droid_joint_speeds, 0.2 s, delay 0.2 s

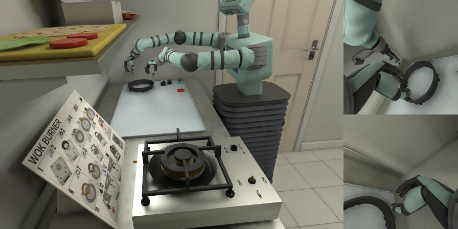R joints 99 43 -87 47 92 -80 90, 734 -276 128, 1 0 -100, 82 -57 0, 26, tips 12 20 104, 20 59 105, 6 58 105. L joints 97 16 -75 74 59 -59 75, 590 -177 128, 25 -18 -95, -78 55 -31, 26, tips 12 -20 104, 20 -58 106, 6 -59 105. Torso joints 215. Base. Camera 554 1200 537, -6 -88 -47, -100 9 -4

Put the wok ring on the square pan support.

[-0.25, -0.12, -0.01, -0.15, -0.21, 0.31, -0.08, 0.68, 0.000, 0.000, 0.000, 0.000, 0.000, 0.000, 0.000, 0.000, 0.000, -0.24, -0.19, -0.08, -0.22, -0.36, 0.21, 0.02, 0.68, 0.000, 0.000, 0.000, 0.000, 0.000, 0.000, 0.000, 0.000, 0.000, 0.000, 0.000, 0.000, 0.00]
